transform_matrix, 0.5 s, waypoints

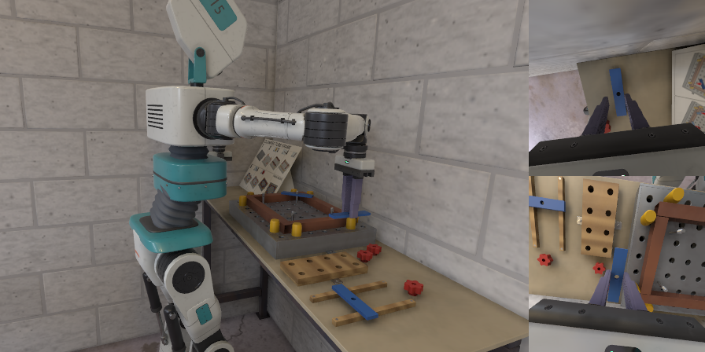R 394 -393 133, 0 -1 -100, 20 98 -1, 28. L 379 486 45, -1 0 -100, 98 -18 -1, 38. Base. Camera -353 -1058 424, 54 82 -19, 84 -54 3
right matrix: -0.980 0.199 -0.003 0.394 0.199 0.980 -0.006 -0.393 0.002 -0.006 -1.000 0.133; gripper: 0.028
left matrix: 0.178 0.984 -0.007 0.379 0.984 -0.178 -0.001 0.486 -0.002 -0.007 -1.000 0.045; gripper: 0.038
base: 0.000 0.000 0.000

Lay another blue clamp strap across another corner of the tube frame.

right matrix: -0.883 -0.470 -0.001 0.442 -0.470 0.883 0.001 -0.282 0.000 0.002 -1.000 0.133; gripper: 0.000
left matrix: 0.179 0.984 -0.005 0.379 0.984 -0.179 -0.001 0.486 -0.002 -0.005 -1.000 0.045
